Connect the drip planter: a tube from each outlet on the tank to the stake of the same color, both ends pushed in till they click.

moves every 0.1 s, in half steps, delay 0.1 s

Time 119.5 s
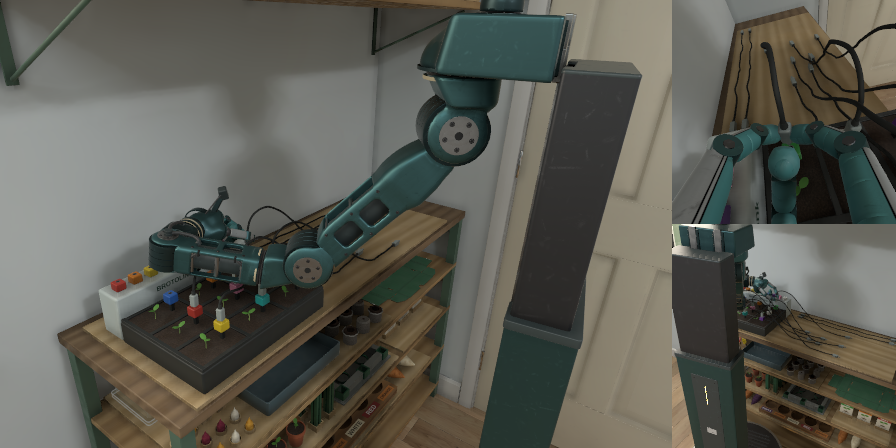C524 R448621497554549568538558428016t500488653i513508650m518489599e490605444

hold
hold
R500510500502500495500
R500520500503500490500
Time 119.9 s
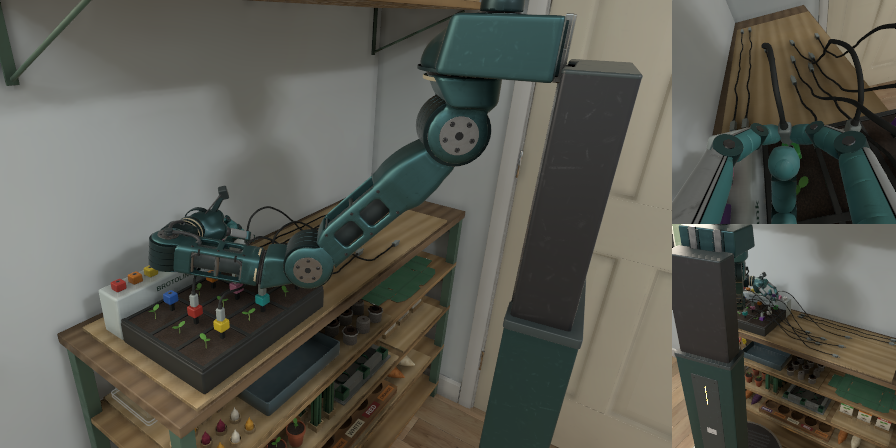C524 R448621497554550568538558428016t500488653i513508650m518489599e490605444

R497520499
R497516499501500497500
R500516500
R502518499
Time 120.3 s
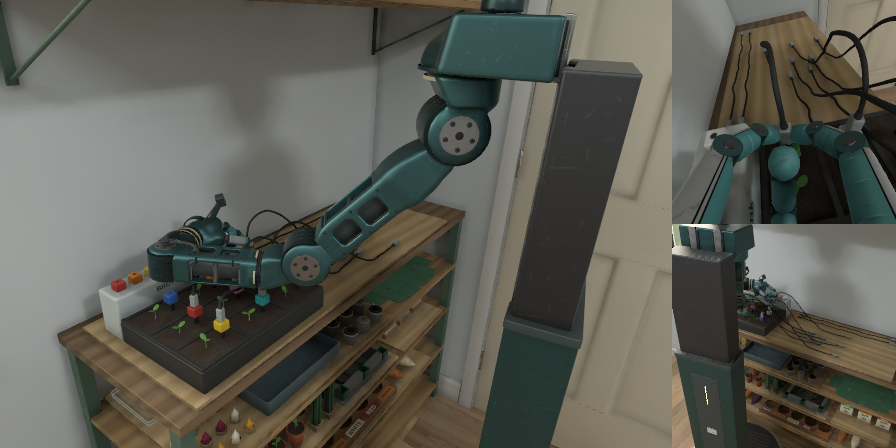C524 R448625497556546569540557428016t500488653i513508650m518489599e488604444

R500520500
R500522500
R500520500
hold
